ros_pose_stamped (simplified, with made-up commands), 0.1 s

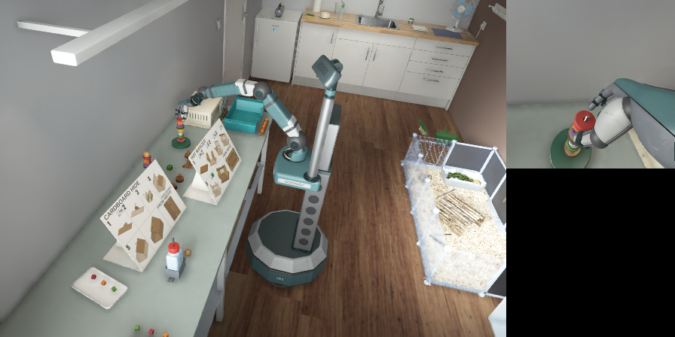R 780 -44 970, 22 33 -92, 83 -56 0, 32, tips 15 14 124, 15 79 125, 6 44 73. Base. Camera -22 1747 2074, 14 -79 -60, -97 -23 8
pose: {position: {x: 0.7803, y: -0.0440, z: 0.9702}, orientation: {x: -0.864, y: -0.461, z: -0.177, w: 0.096}}
gripper: {position: 0.0320}
thumb: {thumb_x: 0.0154, thumb_y: 0.0142, thumb_z: 0.1244}
index: {index_x: 0.0152, index_y: 0.0787, index_z: 0.1254}
middle: {middle_x: 0.0058, middle_y: 0.0437, middle_z: 0.0732}
base: {forward: 0.0000, left: 0.0000, turn_left: 0.000}

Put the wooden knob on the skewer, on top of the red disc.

pose: {position: {x: 0.7772, y: -0.0478, z: 0.9761}, orientation: {x: -0.866, y: -0.457, z: -0.177, w: 0.096}}
gripper: {position: 0.0314}
thumb: {thumb_x: 0.0154, thumb_y: 0.0152, thumb_z: 0.1244}
index: {index_x: 0.0153, index_y: 0.0788, index_z: 0.1254}
middle: {middle_x: 0.0058, middle_y: 0.0437, middle_z: 0.0742}
base: {forward: 0.0002, left: 0.0000, turn_left: 0.000}
